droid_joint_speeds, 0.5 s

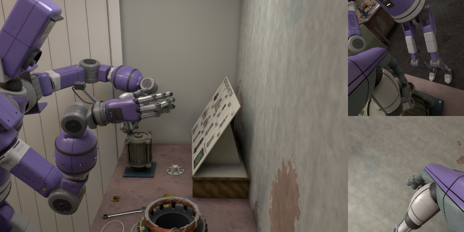R joints 60 -3 15 136 8 -70 79, 545 -237 489, 83 53 17, 52 -85 10, 96, tips 15 -12 123, 21 106 124, 4 106 125, -13 107 122. L joints 120 55 -106 82 129 -94 -114, 441 272 161, 0 -1 -100, 74 67 -1, 2, tips 18 -34 106, 18 -57 108, 7 -45 63, -10 -43 56. Torso joints 448. Base. Camera 525 -1099 747, 7 93 -35, 100 -8 0

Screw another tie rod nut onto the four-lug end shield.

[-0.01, 0.00, 0.00, 0.00, 0.00, 0.01, 0.00, 0.00, 0.000, 0.000, 0.000, 0.000, 0.000, 0.000, 0.000, 0.000, 0.000, 0.000, 0.000, 0.000, 0.10, -0.34, -0.15, 0.20, -0.59, -0.51, -1.39, 1.00, 0.000, 0.000, 0.000, 0.000, 0.000, 0.000, 0.000, 0.000, 0.000, 0.000, 0.000, 0.000, 0.002, 0.000, 0.000, 0.000]
